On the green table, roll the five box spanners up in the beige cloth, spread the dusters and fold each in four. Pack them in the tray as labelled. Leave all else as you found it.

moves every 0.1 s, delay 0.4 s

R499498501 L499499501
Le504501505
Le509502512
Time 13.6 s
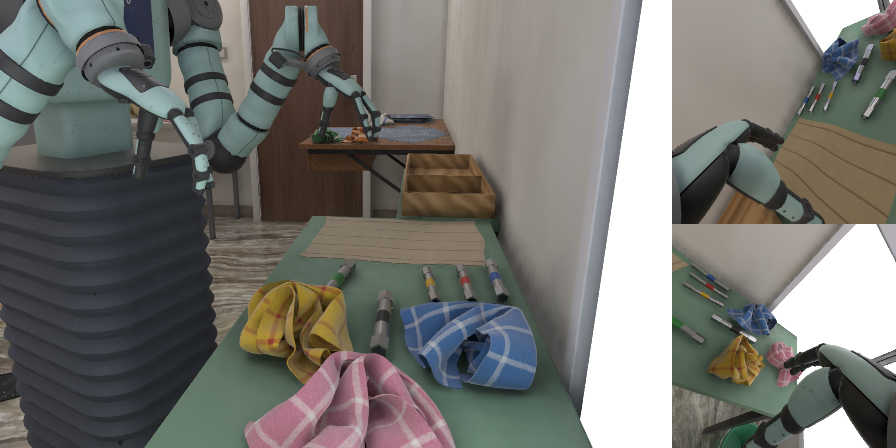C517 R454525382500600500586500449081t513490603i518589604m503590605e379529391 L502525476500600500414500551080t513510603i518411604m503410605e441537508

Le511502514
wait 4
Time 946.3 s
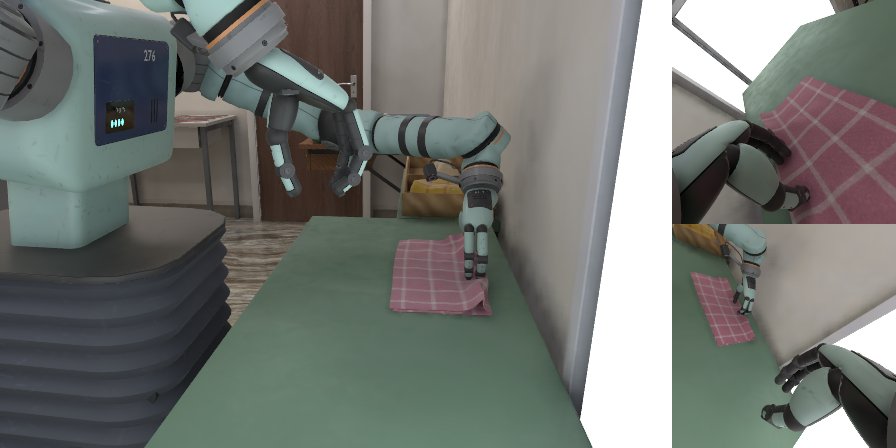C517 R493522360500600500596500527026t512520604i518559605m503559605e420473300 L547569428500600498515502599037t513486604i518436605m503436605e498523497

L499498501
L498493502
L498488502
L496486502499500500500
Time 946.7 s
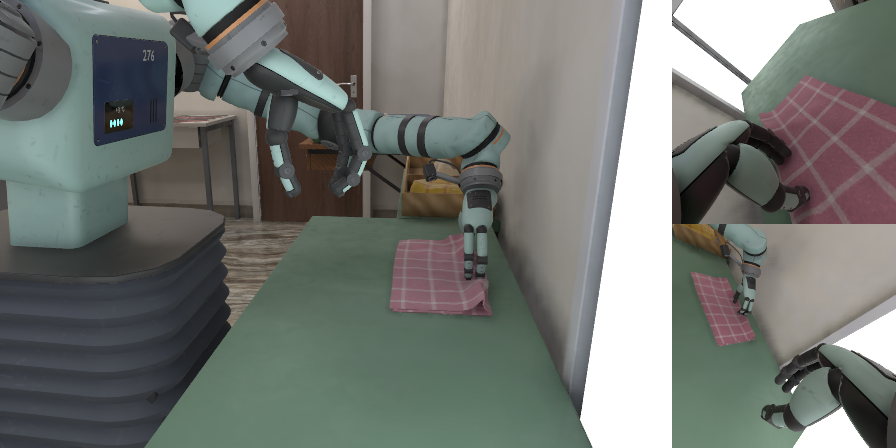C517 R493522360500600500596500527026t512520604i518559605m503559605e420473300 L547569428500600499515501599037t513486604i518436605m503436605e498523497

L489491503
L483497503t500505500i500494500m500494500
L481499504t500511500i500488500m500488500
L488499503t500512500i500488500m500488500
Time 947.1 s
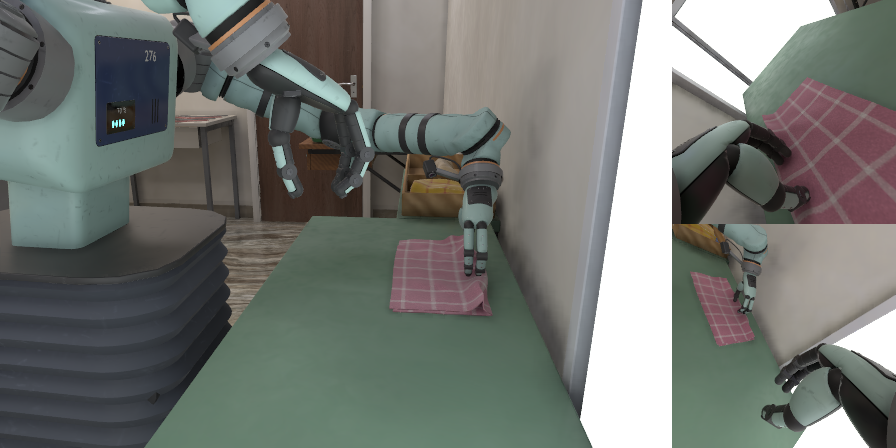C517 R494522360500600500596500527026t512520604i518559605m503559605e420473300 L547566428500600498515502599037t513486604i518436605m503436605e498522500

hold
L499499500
hold
L497498501
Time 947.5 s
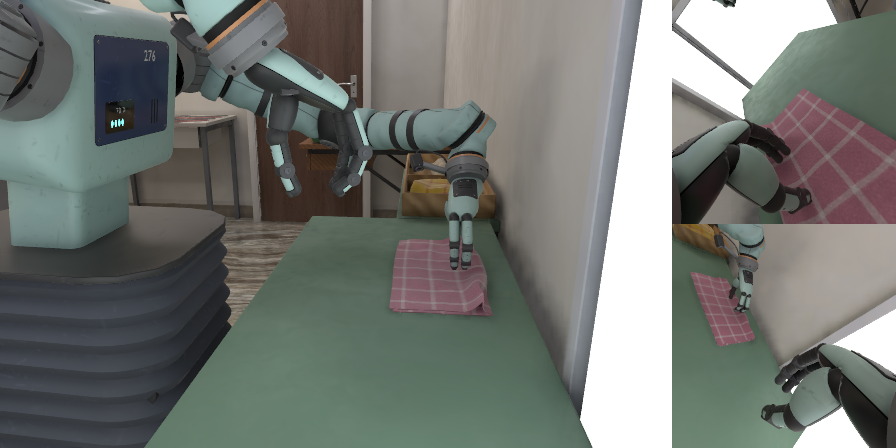C517 R494522360500600500596500527026t512520604i518559605m503559605e420473300 L540565429500600498515502599053t513493604i518428605m503428605e496524505

L492499502
L488502502
L491503502
L496504501
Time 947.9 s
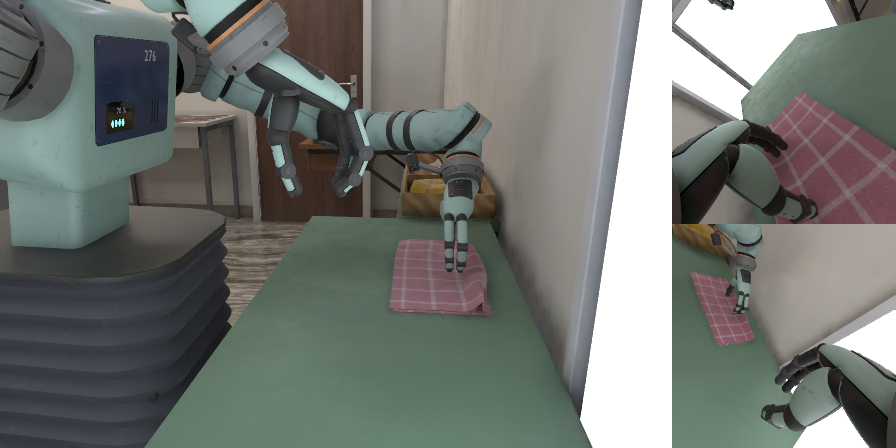C517 R494522360500600500596500527026t512520604i518559605m503559605e420473300 L540565429499600498515502599063t513499604i518423605m503423605e496524505

L499504501
L499503501
L498501501
hold
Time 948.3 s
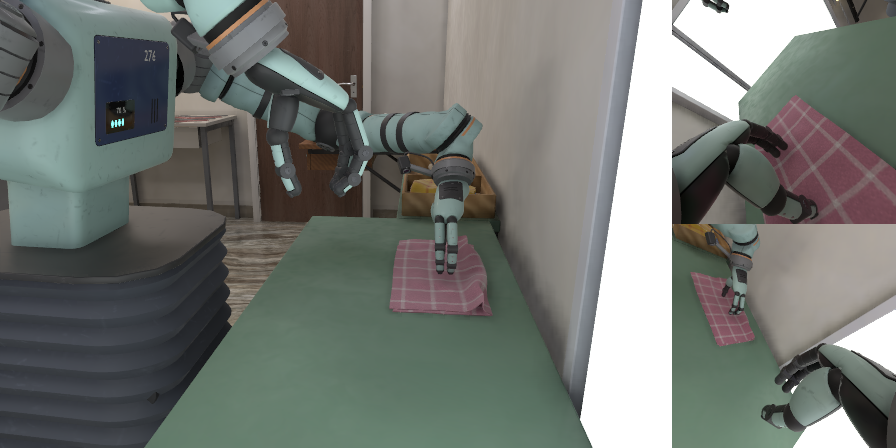C517 R494522360500600500596500527026t512520604i518559605m503559605e420473300 L537567430500600498515502599063t513499604i518423605m503423605e495526507

hold
hold
hold
L499500500
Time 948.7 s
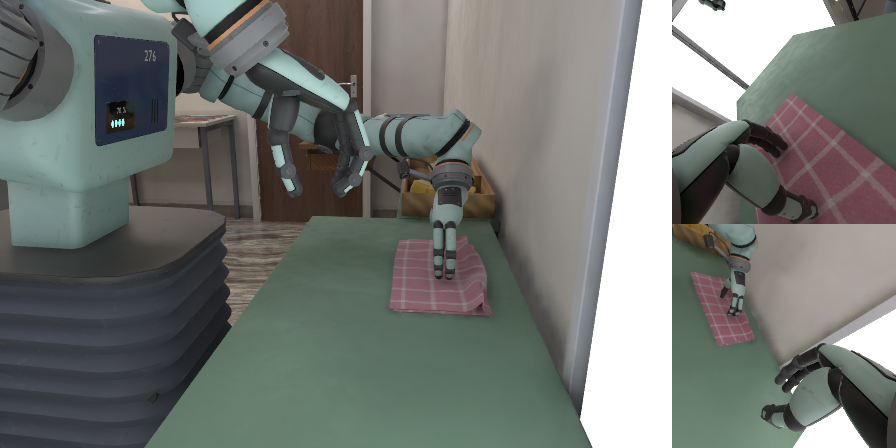C517 R494522360500600500596500527026t512520604i518559605m503559605e420473300 L537568430499600498515502599063t513499604i518423605m503423605e494526507

L499501500
hold
L499500501
Lt500498500i500502500m500501500
L499500501
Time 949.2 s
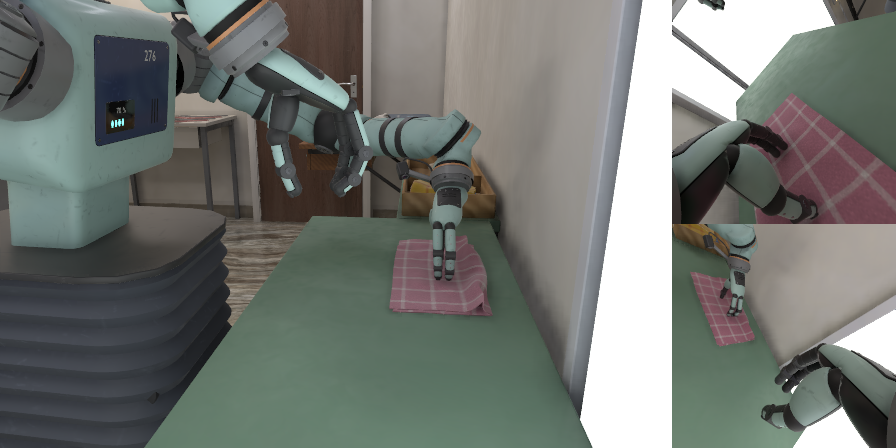C517 R494522360500600500596500527026t512520604i518559605m503559605e420473300 L536569429499600498515502599063t513499604i518423605m503423605e494527507

L499501501
L499501500t500497500i500503500
L499501500500500500500t500486500i499509500m500505500
Lt501476499i499515500m500508500
Lt501475498i499514499m500509500
L499502500t501480497i500512498m500509499
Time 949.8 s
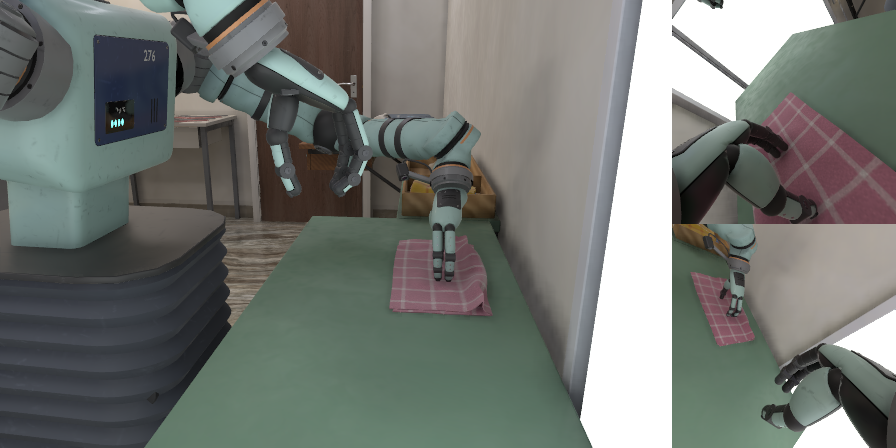C517 R494522360500600500596500527026t512520604i518559605m503559605e420473300 L536569429500600498515502599061t513499604i518426605m503424605e494527507

Lt501491498i500507499m500508499
Lt500499500i500502500m500504500
Lt500508502i500495501m500499501
L499500501t499515502i501489501m500495501
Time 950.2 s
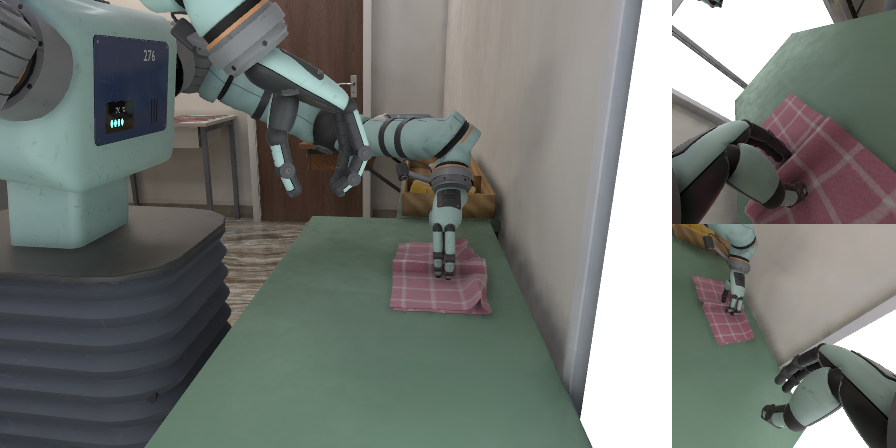C517 R494522360500600500596500527026t512520604i518559605m503558605e420473300 L536570429500600499515501599026t513476603i517441604m503433604e494527507

Lt499516502i501488501m500494501
Lt499516501i500490501m500495501
Lt500513501m500496501
Lt500511500i500499500
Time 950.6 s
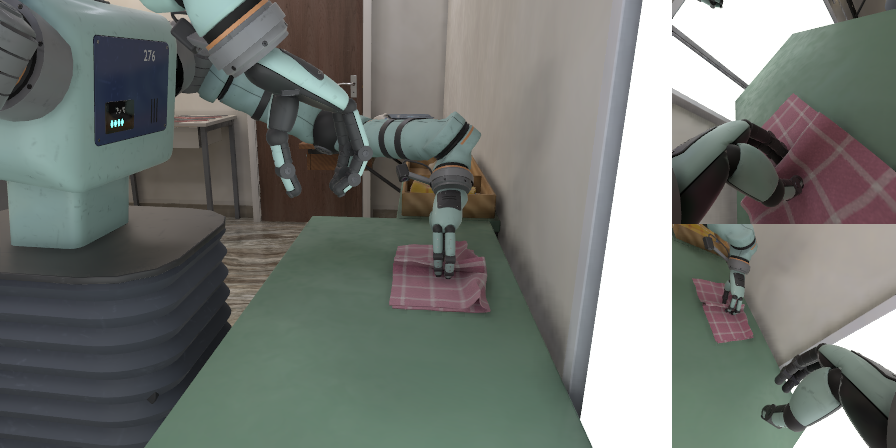C517 R494522360500600500596500527026t512520604i518559605m503559605e420473300 L536569429500600498515502599032t513480604i518437605m503434605e494527507

Lt500506500m500499500
Lt500498500
Lt501486499i500505499m500504499
L499502501t502476497i500512499m500507499
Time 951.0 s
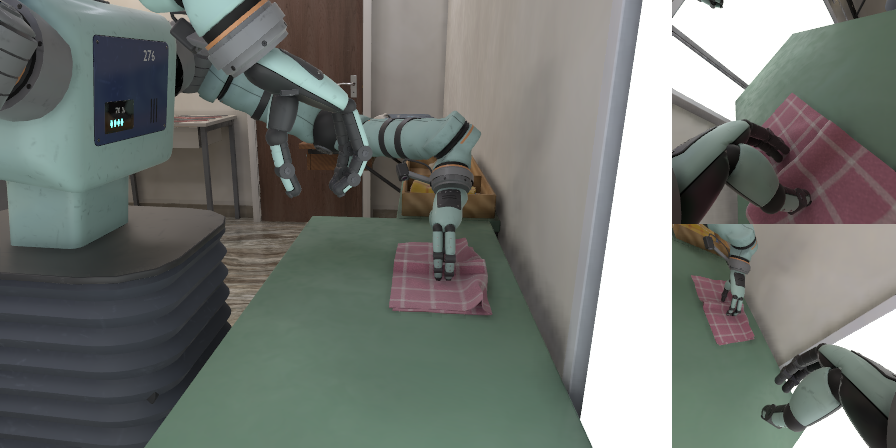C517 R494522360500600500596500527026t512520605i518559605m503559605e420473300 L536569429500600498515502599048t512491604i518430605m503430605e494527507

Lt503470493i499516497m500510498
L499501500t503473492i499516497m500510498
Lt501489497i500509498m500507499
L499500500t499500501i500502500m500503500
Lt498511504i500495502m500498502
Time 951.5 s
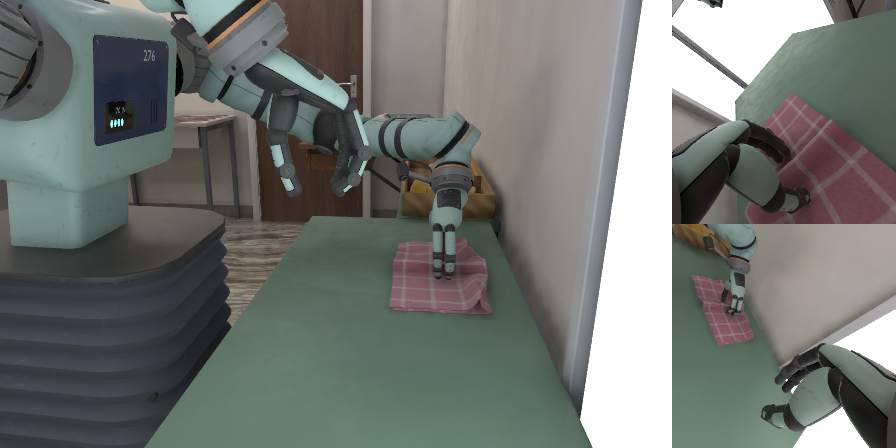C517 R494522360500600500596500527026t512520604i518559605m503559605e420473300 L536569429500600499515501599028t513478603i518439604m503435604e494527507

L499500501t498519505i500490503m500495502
Lt499519504i501489502m500494502
Lt499515503i501490502m500494502
Lt500512502i501492501m500496501
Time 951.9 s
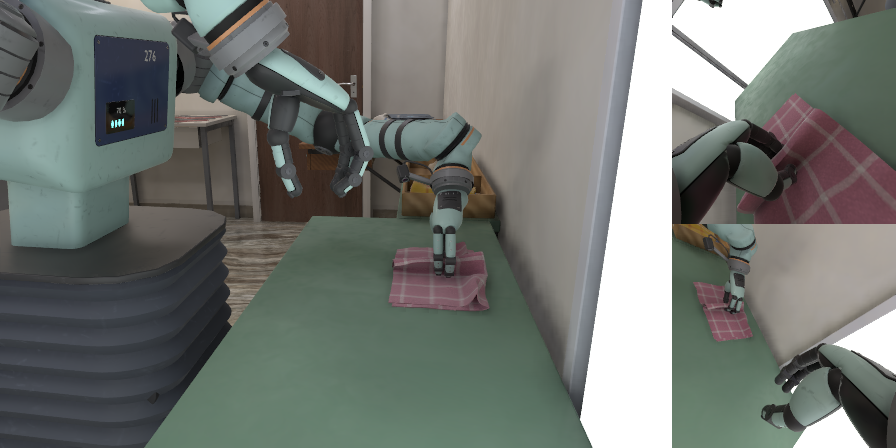C517 R494522360500600500596500527026t512520604i518559605m503559605e420473300 L537570429500600498515502599005t514463600i517448603m503443603e494527507

Lt500511501i500494501m500497501
hold
Lt500509500i500498500
L499502502t500506501
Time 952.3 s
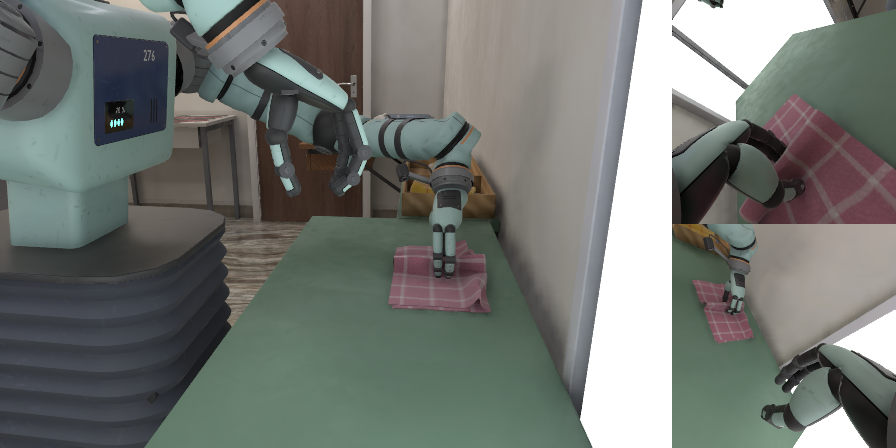C517 R493522360500600500596500527026t512520604i518559605m503558605e420473300 L536569429500600498515502599029t513479604i518438605m503438605e495527506

Lt500500501i500501500m500501500
L499502501t501486498i500510499m500505499
Lt502474493i499517496m500509497
L499501501t503466488i499521493m500512496
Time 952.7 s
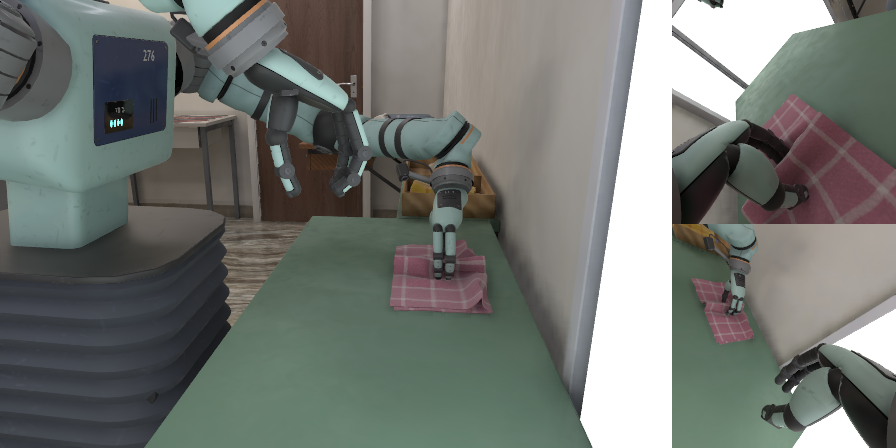C517 R493522360500600500596500527026t512520604i518559605m503559605e420473300 L536569429500600498515502599038t513486604i518435606m503436605e495527506

Li499516494m500510497
L499500500t501492498i500506499m500505500
L499500500t500498500i500504500m500501501
L499501501t500501502i501502501m500500502
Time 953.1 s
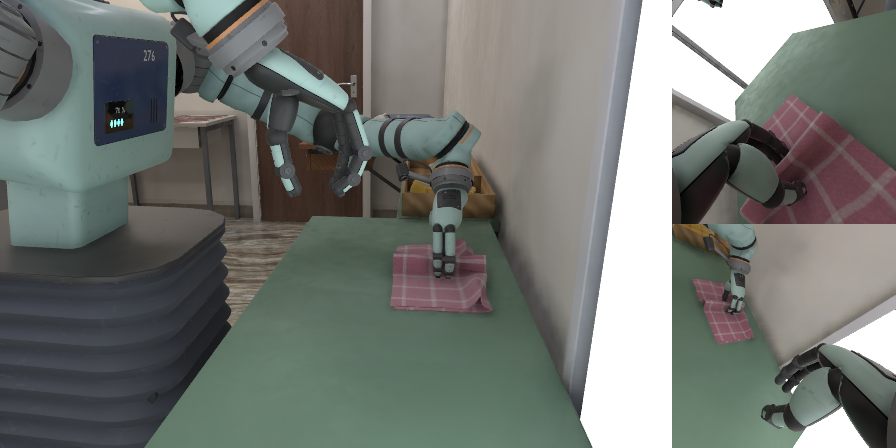C517 R494522360500600500596500527026t512520605i518559605m503558605e420473300 L536570429500600499515501599011t514469601i517447603m503443603e494527506

Lt500503502i500501501
L499502500t499504502i500500501
L499503501t499504502i500499501
Li501498501
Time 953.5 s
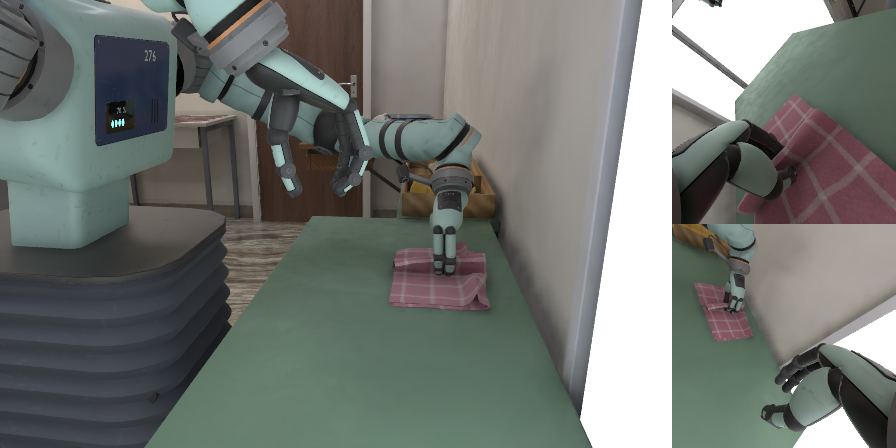C517 R494522360500600500596500527026t512520604i518559605m503558605e420473300 L537570429500600498515502599001t514463600i517450603m503449603e494527506

Lt499505501i501497501m500499501
hold
L499503501t499506502
Li500496501m500498501
Li500496502
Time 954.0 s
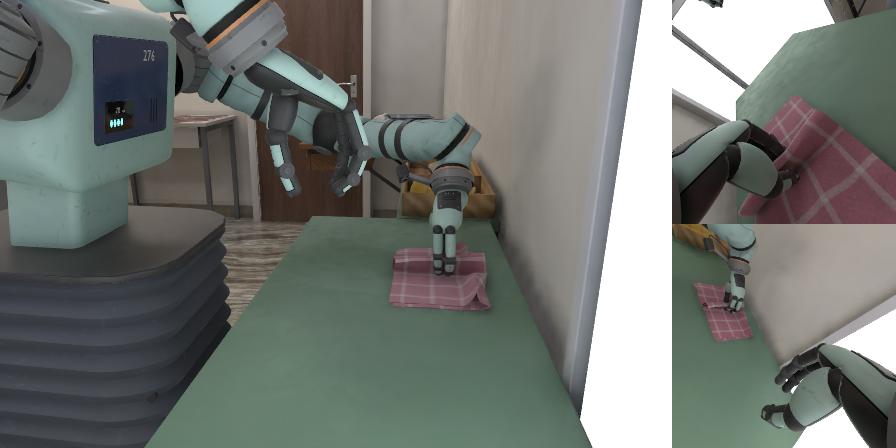C517 R493522360500600500596500527026t512520604i518559605m503558605e420473300 L536570428500600498515502599004t513467602i518452603m503450604e494527506

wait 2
Lm500499501
Lt500503501i500498501m500500501
L499502502t500498500i500501500m500501500
Lt501494499i500503499m500502500
Lt501490497i500506498m500504499
L499501502t501490496i500507498m500504499
Lt501490496m500504499
Li499507497
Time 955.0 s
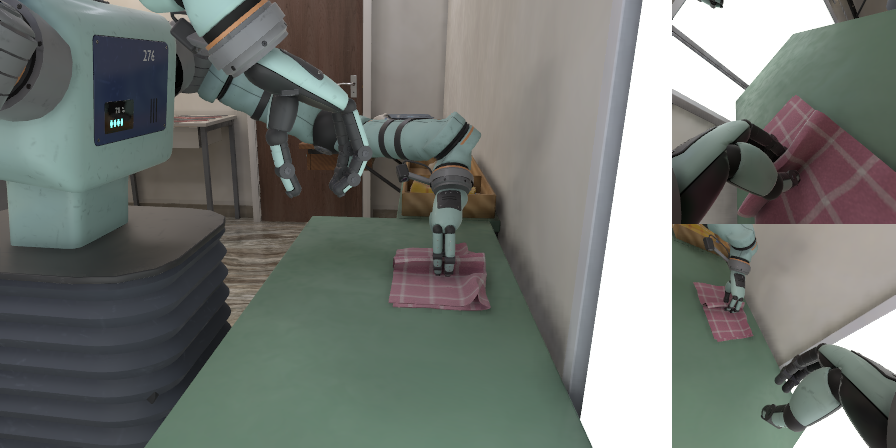C517 R494522360500600500596500527026t512520604i518559605m503559605e420473300 L536570428500600498515502599003t513466603i517452604m503450604e494527506

hold
Li499508498m500503499
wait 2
Lt501489496i500508497m501504499
hold
L500501501i500508497
L500497501
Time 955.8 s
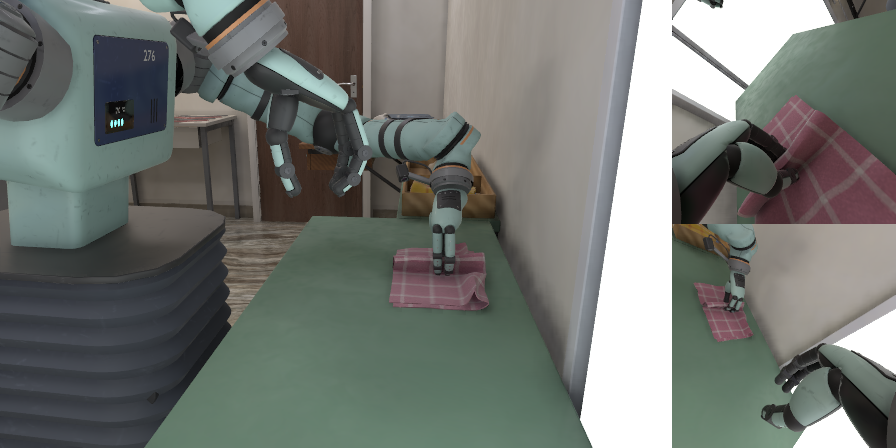C517 R494522360500600500596500527026t512520604i518559605m503559605e420473300 L536569429499600498515502599000t513466603i517453605m504453604e494527506

L499493502
L499490501t501488495
L499489500
L499489501
L499490501
L500490500
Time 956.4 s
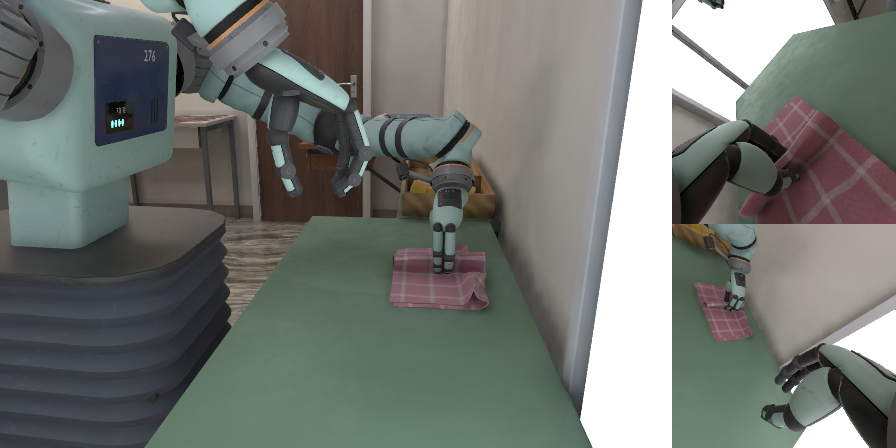C517 R494522360500600500596500527026t512520604i518559605m503559605e420473300 L536568429499600498515502599000t513466603i517453605m504453604e495526507

L500490500
L499494501
hold
hold
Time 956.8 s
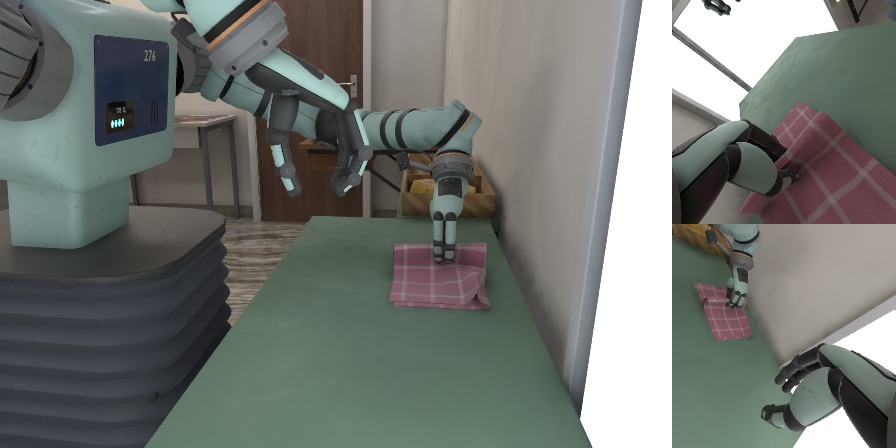C517 R494522360500600500596500527026t512520605i518559605m503559605e420473300 L537563429500600498515502599000t513465603i517453605m504453604e496524507

L499497501
L499491500
L500484499500499499500
L500482500500498500500
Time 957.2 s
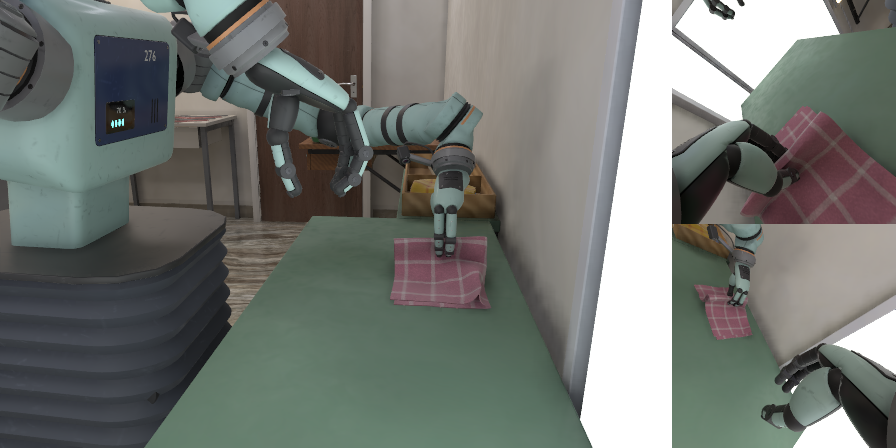C517 R494522360500600500596500527026t512520604i518559605m503559605e420473300 L537562429499600498515502599000t513465603i517453605m504453604e496523508

L499482500500498500500
L499481500
L499482500500499500500
L500482500
